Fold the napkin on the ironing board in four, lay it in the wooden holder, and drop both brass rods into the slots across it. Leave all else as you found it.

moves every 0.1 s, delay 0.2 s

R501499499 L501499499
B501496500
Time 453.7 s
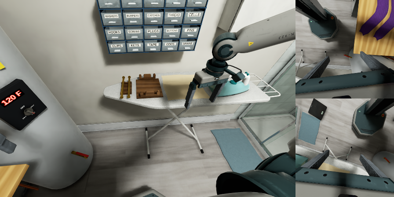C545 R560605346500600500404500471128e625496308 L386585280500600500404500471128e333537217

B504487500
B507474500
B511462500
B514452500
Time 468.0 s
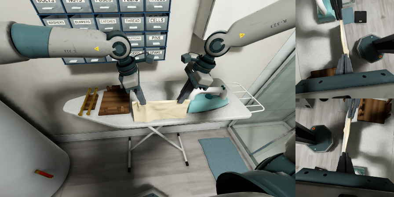C545 R535600346473596498494500600002e615488310 L494600343526597501506500400002e397524311

R497531535 L497531535
R497533536 L497533535
R498535536 L497535535
R498535535 L497536535e515529510
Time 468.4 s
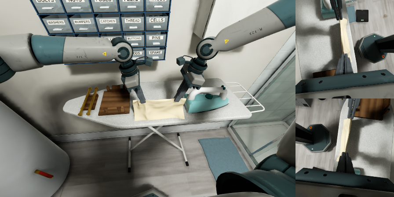C545 R534609356473596498494501600002e611493318 L493609354526597501506499400002e400531313

R497533534 L497534533e516526509
R497531531 L497531531
R497529529 L497529529
R498527527 L497527527
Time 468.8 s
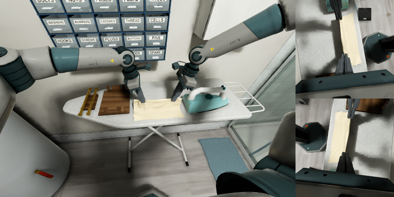C545 R534621368473596498494501600002e606502328 L492621365526596500506499400002e405541317

R498525525 L497525525
R498522522501500500514 L498522522501500500514
R498515516 L498515516
R498505511 L499505511
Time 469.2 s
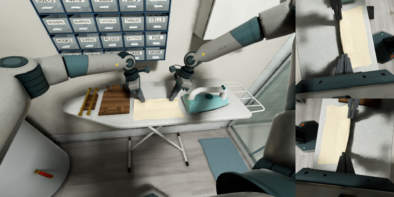C545 R533630377473596498494501600004e603510335 L492630375526596501506499400002e410548319

R499493507 L499491508501499500500
R500483506 L500480506501496500524
R500476503 L503474503500489500500
R501472498 L507475497500482500500
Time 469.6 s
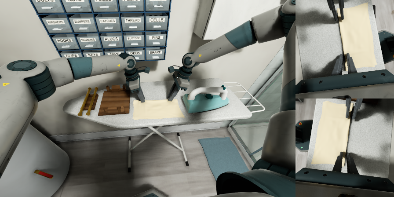C545 R533631381473596498494500600016e601513338 L492631379526597501506499400031e413551320

R504467490 L511478492500473500500
R507462482 L514482488500468500500
R509458475 L516484485500464500500
R510455472 L517486483500463500500e510470498
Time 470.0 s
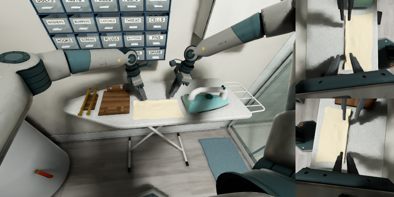C545 R534622381473596499494500600016e603509334 L494624378525597507527499404040e413545319

R512455471 L518489483500462500500e516470499
R513455471500500500534 L518493483500462500500e520472499
R518457471 L519498483500462500500e525477500
R523459472 L519501483500462500500e530481501
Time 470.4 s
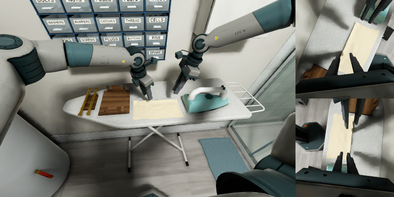C545 R537608372472596499494499600016e610501325 L500620374520597516564500423040e415535319

R529463473 L520505483500462500500e536485502
R535467475 L521507483500462500500e539488502
R540472478499500499500 L520510483500464500500e540492502
R544476481 L518513485501466500500
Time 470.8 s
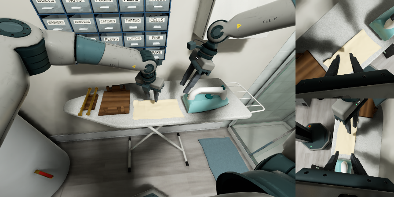C545 R545595364472596499494499600050e620497313 L506621369511597523590500457040e424527319

R546479483 L513518489501471500500
R545481484 L510522494500476500500
R539484486 L505526499500483500500
R530488489 L502527501500488500500
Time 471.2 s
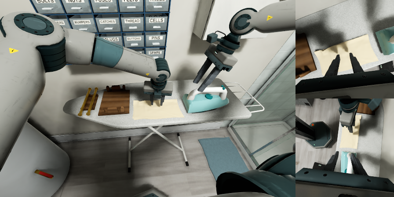C545 R559588358472596499494499600050e633501300 L512626365502597526600500492040e436525319

R519492493 L500520502
hold
hold
hold
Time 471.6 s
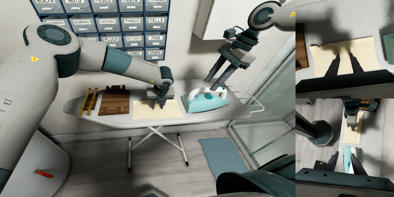C545 R568584355472596499494500600050e641507291 L512634365498597526600500506040e442530321

hold
L499500499
L499502499
L499502499
L499502499
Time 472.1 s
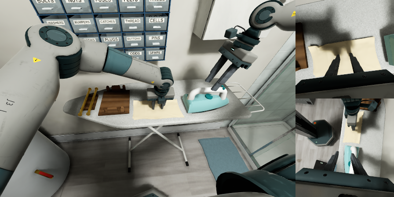C545 R569584355473596498494500600050e641507291 L513634365498597526600500506040e442531321

L499502499
hold
L499502499
hold
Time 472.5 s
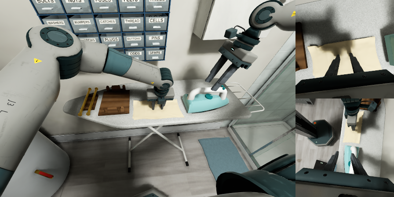C545 R569584355473596498494500600050e641507291 L513635365498597526600500506040e442531321

L499502499500500500492
L498502499
L497502499500500500490
hold
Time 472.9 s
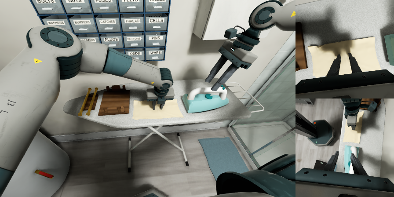C545 R569584355473596498494500600050e641507291 L513635366498597526600500506032e442532321

L496502498500500500493
L495502498
L495502498500500500493
L495502498
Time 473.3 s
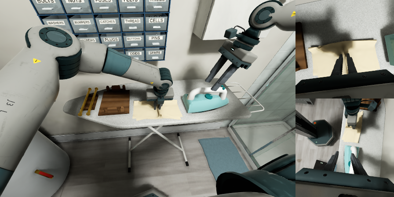C545 R569584355473596498494500600050e641507291 L512635366499597526600500506016e442532321

L496502498500500500495
L495502498
hold
hold
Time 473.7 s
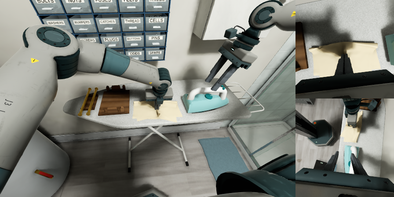C545 R569584355473596498494500600050e641507291 L511635366499597526600499506002e441531321

hold
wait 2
L493491500
L488480502
L483463505
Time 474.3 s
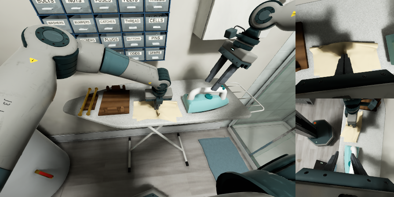C545 R569584355473596498494500600050e641507291 L511635366499597526600499506002e440531321

L479452507
L474447509500500499500
L468448511500499498500
L462453514500499497500
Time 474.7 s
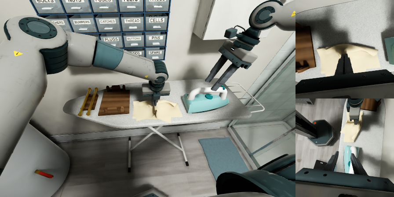C545 R569584355473596498494500600050e641507290 L507626367499597526600500506002e435526319

L457459516500499496500
L452467518500498494500
L449472519501498493500
L447476520501498492500
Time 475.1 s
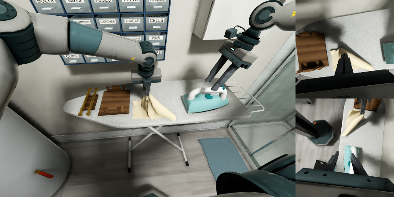C545 R569584355473596498494500600050e641507291 L495611372501597526600497506002e423518316

L447479519501498492500
L453482517501498493500e460504487
L463486513500498495500
L477491507500499497500
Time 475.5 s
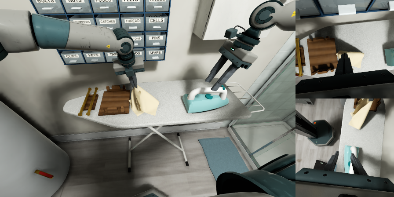C545 R569584355473596498494500600050e641507290 L479602379509596527599488509002e406518312

L489495503
hold
hold
hold
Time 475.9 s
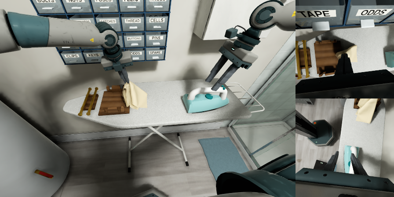C545 R569584355473596498494500600050e642507290 L470599382513595527598484510002e398518309

hold
R499499498
hold
hold
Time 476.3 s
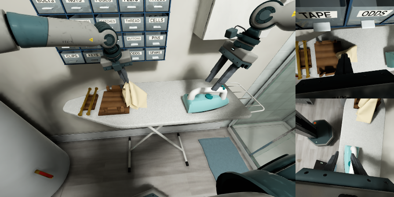C545 R569584355473596498494500600050e641507290 L469599382513595527598484510002e398518309

hold
hold
hold
hold
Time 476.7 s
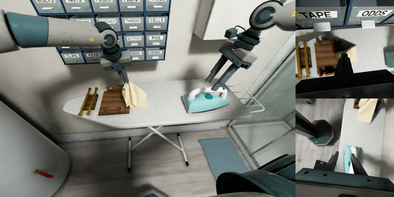C545 R569584355473596498494500600050e641507290 L469599382513595527598484510002e398518309

L502490491499505502500
L504480483498511504500
L507471476496517506500
L508468473495521507500
L509471474494523508500
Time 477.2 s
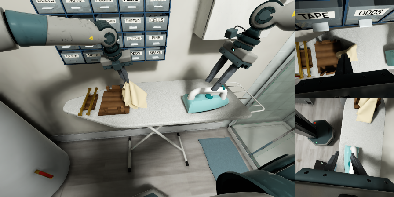C545 R569584355473596498494500600050e642507290 L470597381513596525599486506002e398517308

L508476477494524508500
L507481480493524508500
L506485481493524508500
L506487483493524509500
